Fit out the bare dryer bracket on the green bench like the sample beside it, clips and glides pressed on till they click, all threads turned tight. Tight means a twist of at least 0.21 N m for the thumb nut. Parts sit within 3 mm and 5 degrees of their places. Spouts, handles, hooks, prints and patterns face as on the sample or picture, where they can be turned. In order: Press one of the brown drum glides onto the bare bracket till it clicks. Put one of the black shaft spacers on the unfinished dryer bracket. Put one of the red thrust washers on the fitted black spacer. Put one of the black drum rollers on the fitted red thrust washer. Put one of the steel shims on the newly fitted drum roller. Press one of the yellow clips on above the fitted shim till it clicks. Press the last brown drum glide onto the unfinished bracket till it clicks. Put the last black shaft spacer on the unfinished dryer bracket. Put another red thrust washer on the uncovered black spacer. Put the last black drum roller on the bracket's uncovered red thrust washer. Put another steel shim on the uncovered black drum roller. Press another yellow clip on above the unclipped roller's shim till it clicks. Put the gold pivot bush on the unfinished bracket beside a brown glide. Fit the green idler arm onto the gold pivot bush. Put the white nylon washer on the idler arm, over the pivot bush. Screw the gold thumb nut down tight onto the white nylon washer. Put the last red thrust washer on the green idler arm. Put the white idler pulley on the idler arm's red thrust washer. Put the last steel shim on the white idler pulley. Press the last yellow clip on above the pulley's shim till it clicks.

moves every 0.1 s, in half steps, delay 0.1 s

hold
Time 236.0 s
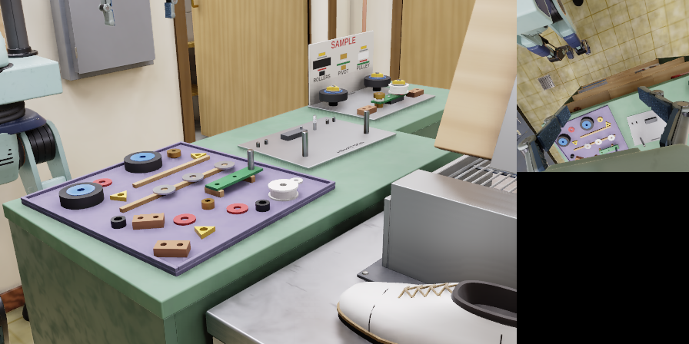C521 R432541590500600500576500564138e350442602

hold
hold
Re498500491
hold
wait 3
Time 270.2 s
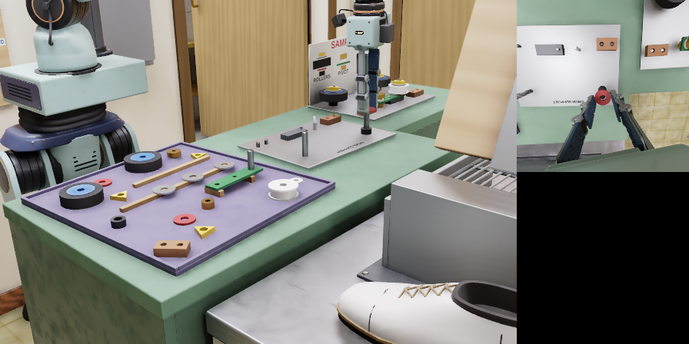C521 R554586569501600500554499584034e469494583

hold
R500500500500502500500
hold
hold
R500516500
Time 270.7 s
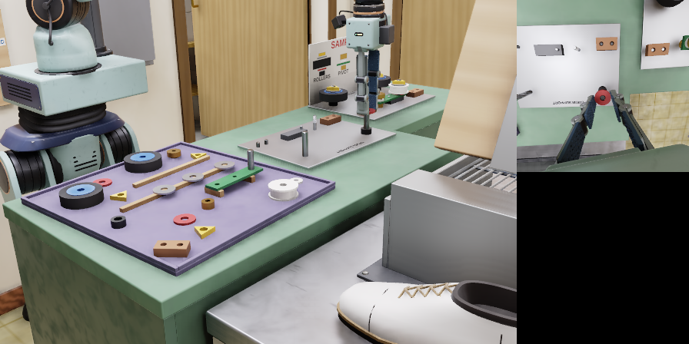C521 R554586568501600500555499584034e469495583

R500532500
R500540500
R500536500
R500526500
R500514500
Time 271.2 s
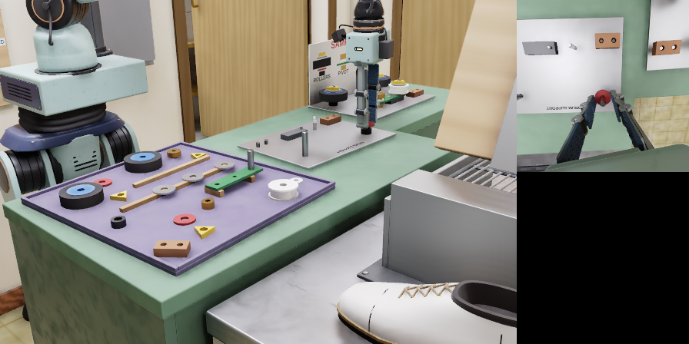C521 R554594568501600500555500584034e471498583

R500506500
hold
hold
R500502500500500500510
hold
hold
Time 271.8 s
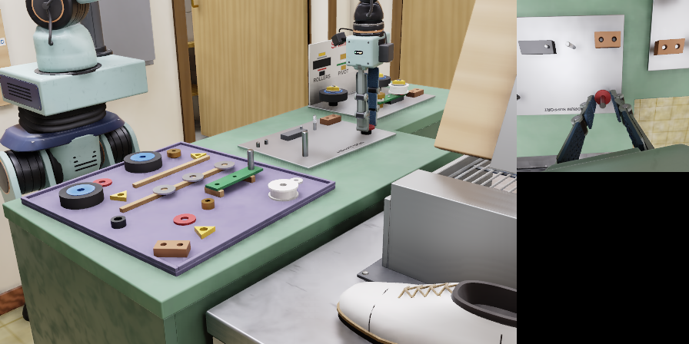C521 R554596568501600500555499584037e471499583

hold
R500484500
R500458500
R487438494
R464432487
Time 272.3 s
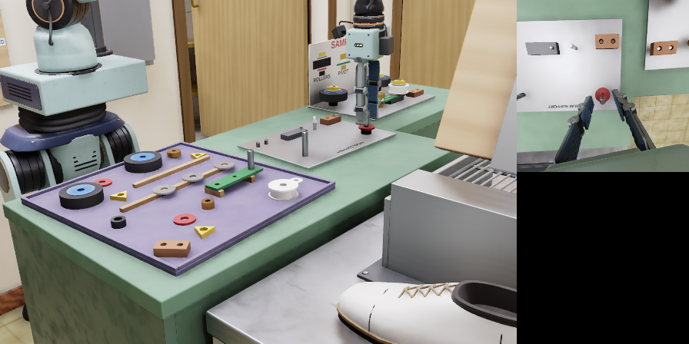C521 R554590568501600500555499584044e470497583

R436448476501500502538
R413474469e447412498
R401494465
R398500464
R397502462
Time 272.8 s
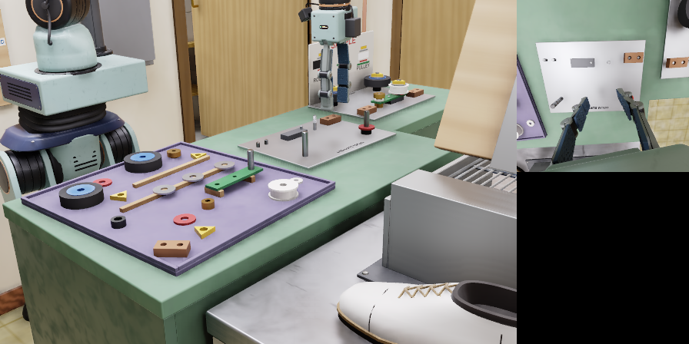C521 R533581561501600500555499584070e457475582

R397500462499502503500
R398500464
R398500464
R398500464
R398500464501502502500
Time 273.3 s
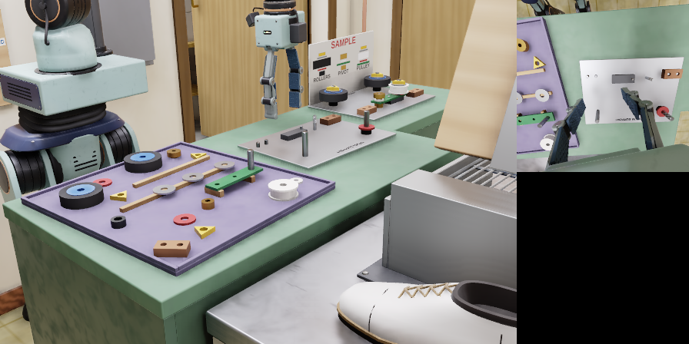C521 R505581551501600500555499583082e441459579

R398500464
R398500464
R398500464
R401500465
R401500465
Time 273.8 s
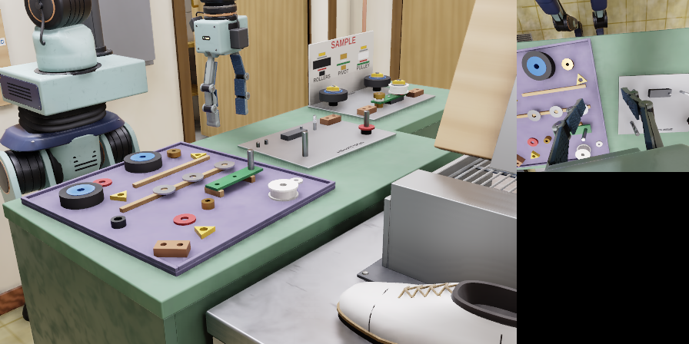C521 R477581541501600500556499583082e426450576

R401500465
R400502463498502501500
R398502464
R405510467
R416524470501502502500
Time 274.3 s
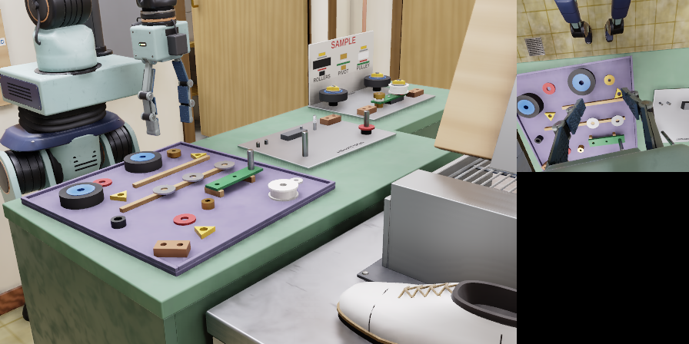C521 R450581531502600500557499582082e412445575

R439536477
R467544488
R488536496
R498516501
R500502500
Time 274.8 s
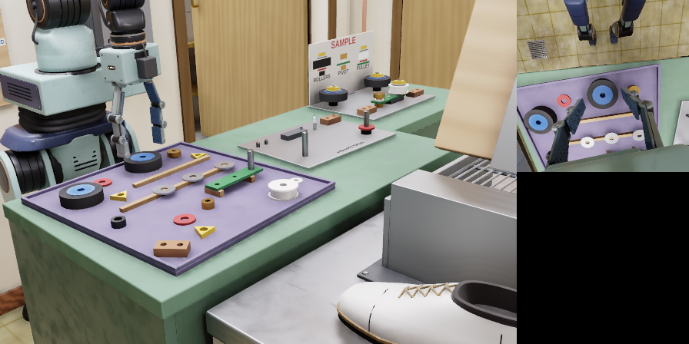C521 R439591527501600501557499582082e412447568

hold
hold
hold
R500518500
R500536500
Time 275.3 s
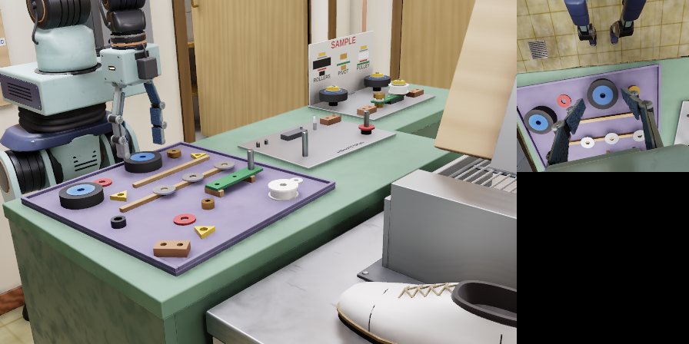C521 R439591527501600500557499582082e412447568

R500536500
R500526500
R501516502
R501508502
R500502500
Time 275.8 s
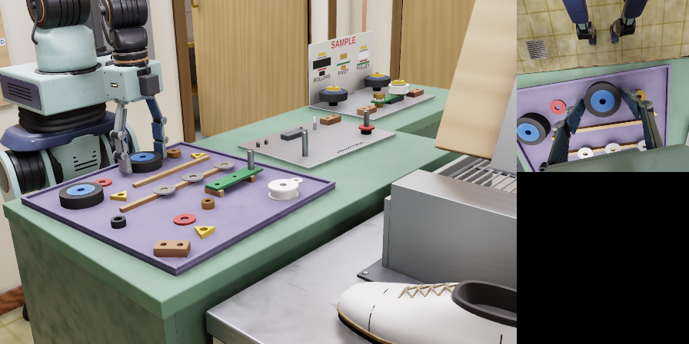C521 R439598527501600500558499582082e417450562

hold
hold
R500500500500500500480
hold
hold
hold
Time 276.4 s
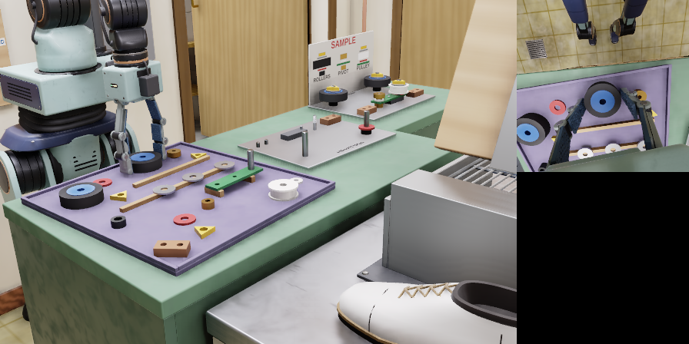C521 R439598527501600500557499582073e417451562

hold
hold
hold
hold
R500480500
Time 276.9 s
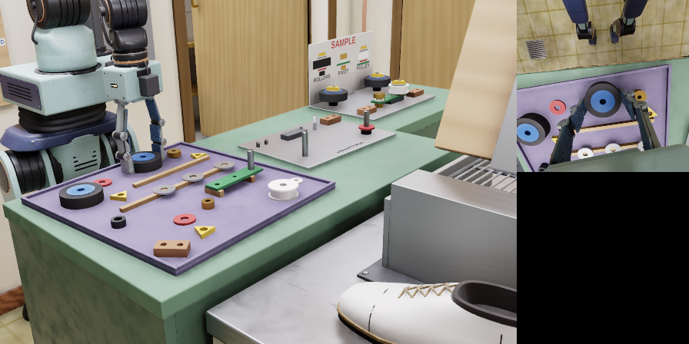C521 R439598527501600500557499582071e417451562

R503456501
R519430507
R539418514
R567434525
R590464532
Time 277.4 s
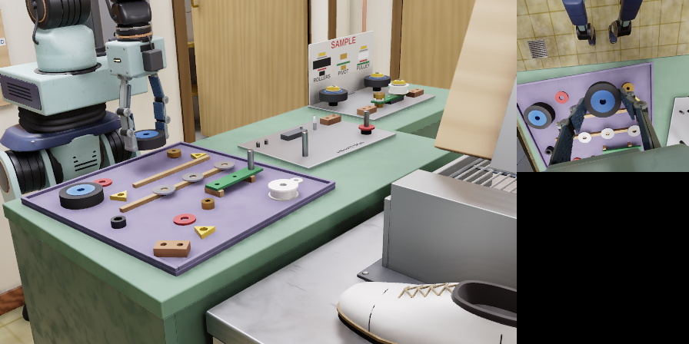C521 R443585529501600500558499582071e410445572

R602488536500498500500
R603498538
R602500536
R602500536
R603500538
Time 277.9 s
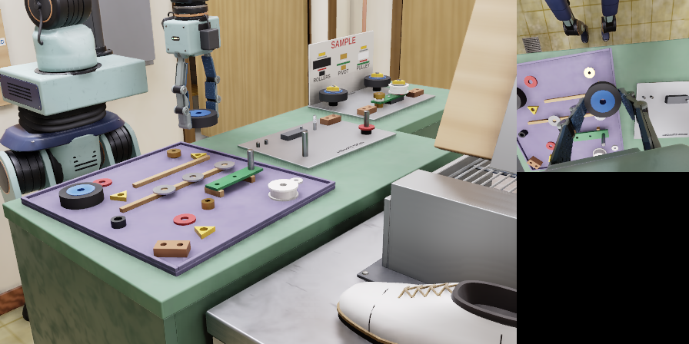C521 R469580538500600500557500582071e420448575

R603498538500498500500e557526512
R605498537e558530514
R605500537e556532510
R602500536e555534509
R603500538501498497500e556538510
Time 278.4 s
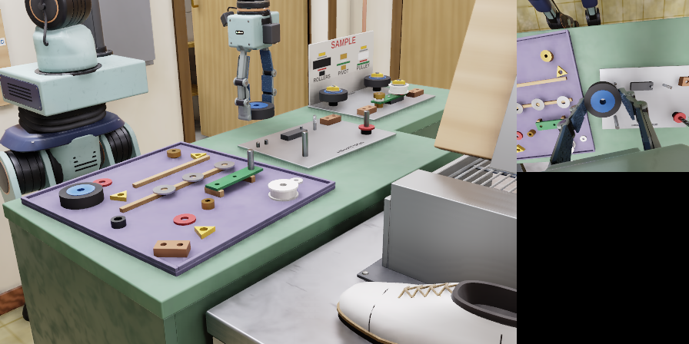C521 R497580548499600500556501583071e435455578

R602500536
R602500536
R602500536
R605500537
R602500536
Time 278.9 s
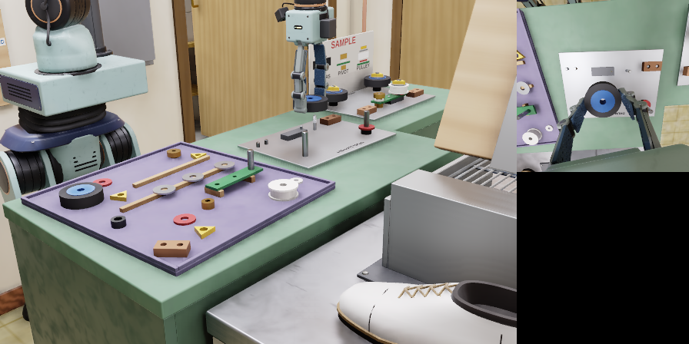C521 R526580558499600500556500583071e452468581

R599500535
R593502532501498497500
R580508526
R553516517
R527520509
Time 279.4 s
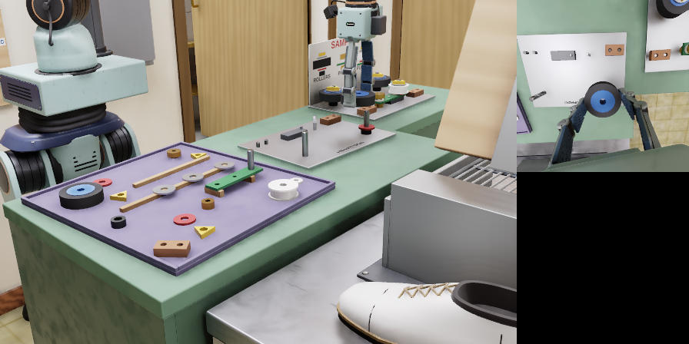C521 R551581567499600500555500584071e467490583

R509512504
hold
hold
hold
hold
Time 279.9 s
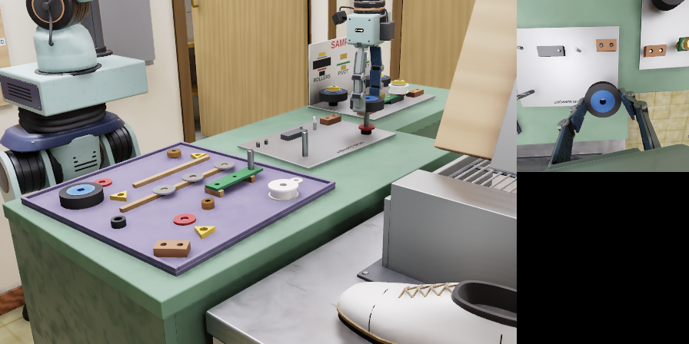C521 R554584569500600501555499584071e469495583

R501500497
R501504497
R499508498
R500510500
R500508500
hold
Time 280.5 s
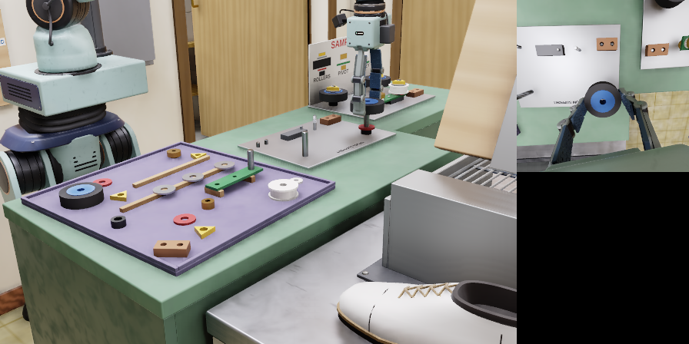C521 R554586568500600501555499584071e470495583

hold
hold
R500514500
R501528502
R500534500
R500530500
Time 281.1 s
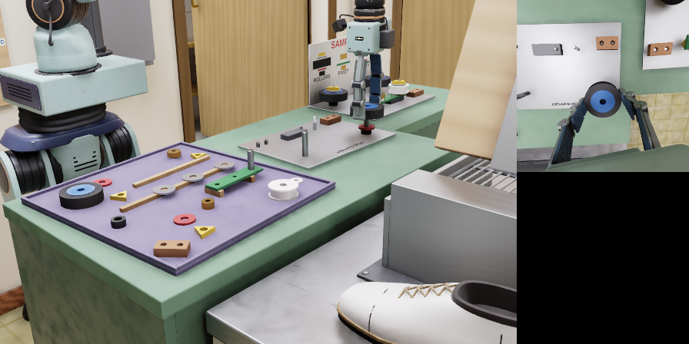C521 R554589568500600501555499584071e470497583

R500520500
R500514500
hold
hold
hold
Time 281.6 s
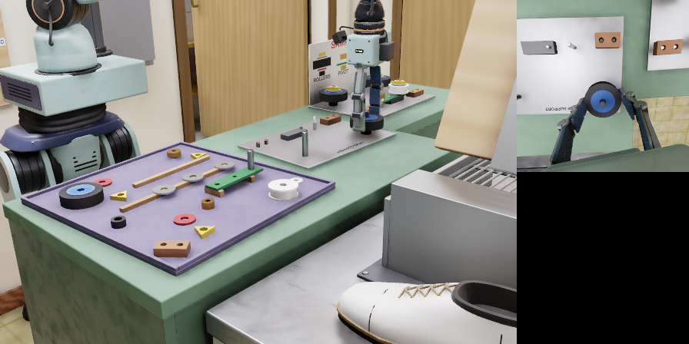C521 R554595568500600501555499584071e471499583

R500500500500500500510
hold
hold
hold
R500484500
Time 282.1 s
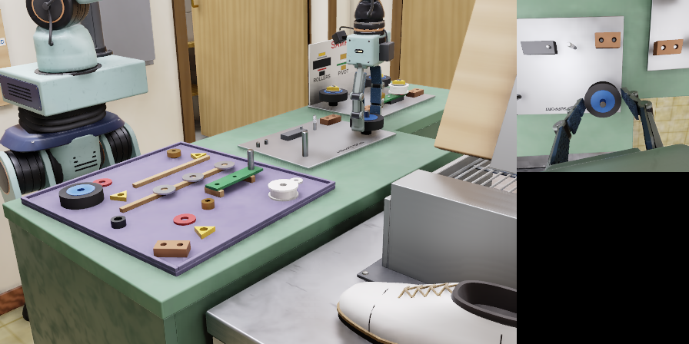C521 R554595568500600501555499584081e471499583

R500458500
R486440492500494500500
R461440475500484500500
R436454457500476500468
R418478447500474500500
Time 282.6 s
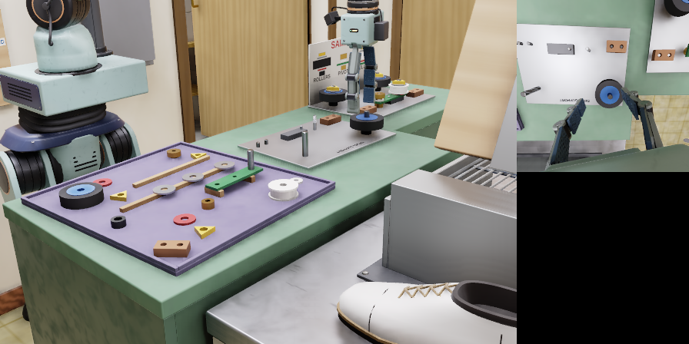C521 R549582565501600500548499588081e467490582

R411494442500472500500
R408500442498470501500
R407500440499470503500
R408500442501470502500
R409500441501472502500
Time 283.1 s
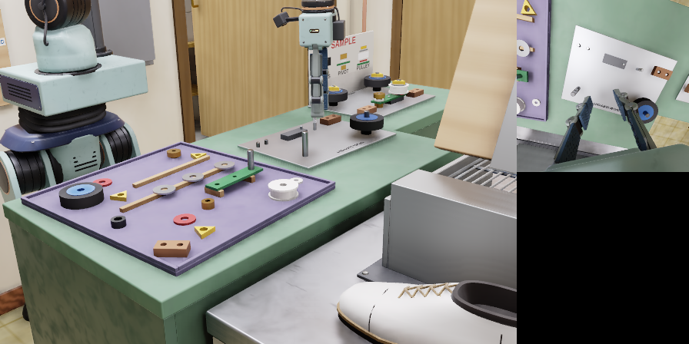C521 R524581549502600500522500598049e452470574

R408500442498472501500
R408500442498470501500
R409500441501472502500
R409500441501472502500
R408500442500470500500
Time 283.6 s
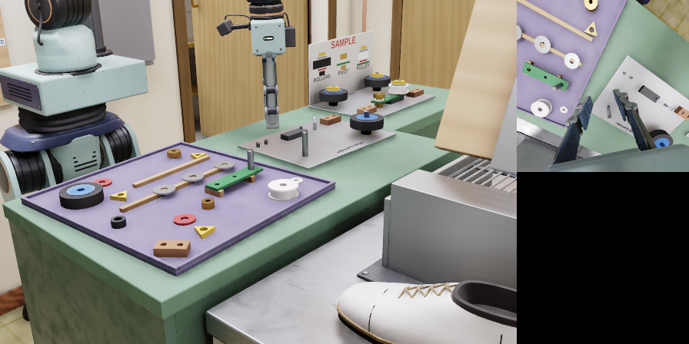C521 R500581533502600501495500600049e436460566

R412506444498470501500
R422518449499472503500
R441532461499474503500
R468540478500480500500
R489532493500488500500
